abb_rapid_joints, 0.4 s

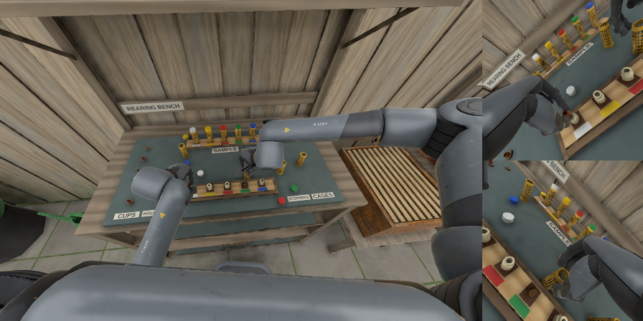R joints 81 51 -92 111 -132 51 -109, 486 0 87, -1 0 -100, 91 40 0, 34, tips 16 22 124, 26 72 125, 6 72 125, -13 40 66. L joints -21 12 -20 139 -8 -81 22, 407 219 81, 0 0 -100, -100 -8 0, 0, tips 16 -35 123, 24 -58 124, 6 -45 63, -14 -42 57. Torso joints 734. Base. Head 3 53. Camera 125 4 621, 60 3 -80, 5 -100 0
T_ROB_R: MoveAbsJ [81.2,51.2,-91.6,110.6,-132.2,51.4,-108.5], vmax, fine, tool0;
T_ROB_R: g_MoveTo 33.9;
T_ROB_R: Set_thumb [16.4,21.6,123.6];
T_ROB_R: Set_index [25.8,72.1,124.7];
T_ROB_R: Set_middle [5.6,71.9,124.8];
T_ROB_R: Set_ring [-13.1,40.2,66.4];
T_ROB_L: MoveAbsJ [-21.1,12.3,-19.8,139.1,-8.3,-81.3,21.6], vmax, fine, tool0;
T_ROB_L: g_MoveTo 0.0;
T_ROB_L: Set_thumb [16.0,-35.1,123.1];
T_ROB_L: Set_index [24.5,-57.7,123.9];
T_ROB_L: Set_middle [5.6,-44.9,63.1];
T_ROB_L: Set_ring [-13.5,-42.3,56.6];
Set_torso [734.3];
Set_base [0.0,0.0,0.0];
Set_head [3.1,53.0];

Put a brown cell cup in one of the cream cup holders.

T_ROB_R: MoveAbsJ [81.0,51.0,-91.7,110.5,-132.6,51.3,-108.3], vmax, fine, tool0;
T_ROB_R: g_MoveTo 34.1;
T_ROB_R: Set_index [25.7,72.1,124.6];
T_ROB_R: Set_middle [5.6,72.0,124.8];
T_ROB_R: Set_ring [-13.3,40.3,65.8];
T_ROB_L: MoveAbsJ [-21.6,12.4,-19.9,138.5,-8.4,-80.3,21.7], vmax, fine, tool0;
T_ROB_L: Set_thumb [18.1,-42.3,121.0];
T_ROB_L: Set_index [23.5,-50.3,121.1];
T_ROB_L: Set_middle [5.6,-45.0,63.0];
T_ROB_L: Set_ring [-13.4,-42.3,56.5];
Set_head [3.3,53.0];
